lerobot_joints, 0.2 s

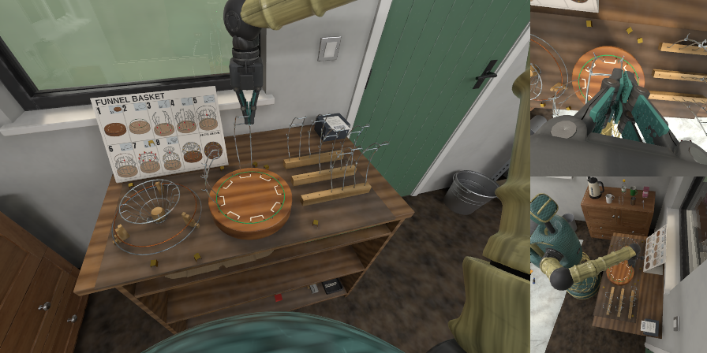R joints 138 24 48 100 -47 -70 58, 719 -61 1133, 0 0 -100, -11 -99 0, 1. Torso joints 608. Base. Head -9 44. Camera 131 -13 1459, 71 -11 -70, -16 -99 0
{"j1.pos": 138.3, "j2.pos": 23.6, "j3.pos": 47.9, "j4.pos": 99.8, "j5.pos": -47.4, "j6.pos": -70.5, "j7.pos": 57.9, "grip.pos": 1, "t1.pos": 607.6, "forward.pos": 0.0, "left.pos": 0.0, "turn_left.pos": 0.0, "pan.pos": -9.1, "tilt.pos": 44.3}

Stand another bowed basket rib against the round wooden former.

{"j1.pos": 137.7, "j2.pos": 23.0, "j3.pos": 47.6, "j4.pos": 100.1, "j5.pos": -47.6, "j6.pos": -69.0, "j7.pos": 58.3, "grip.pos": 0, "t1.pos": 607.5, "forward.pos": -0.1, "left.pos": 0.0, "turn_left.pos": 0.0, "pan.pos": -9.1, "tilt.pos": 44.3}
